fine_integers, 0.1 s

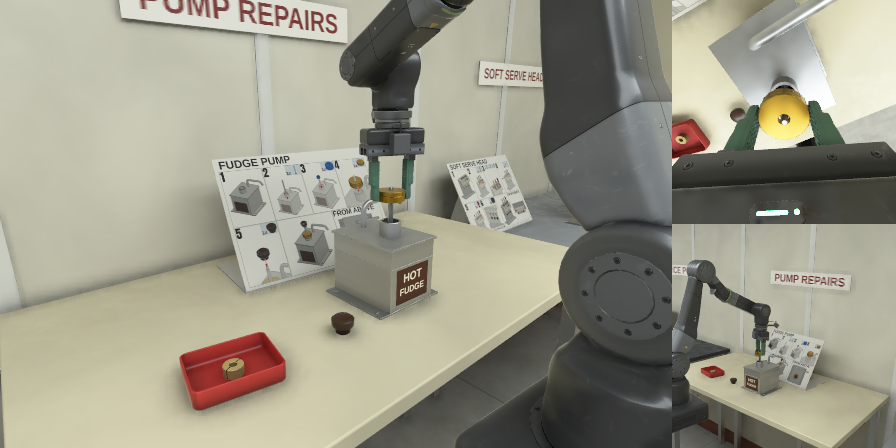R 513 -88 212, 0 0 -100, -30 -95 0, 54. Base. Camera -54 421 373, 80 -54 -28, -56 -83 -1
51294,-8765,21224,-31017,4805,66,5358,0,0,0

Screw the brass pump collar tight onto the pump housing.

51293,-8837,20472,-31017,4804,60,4360,10,3,0
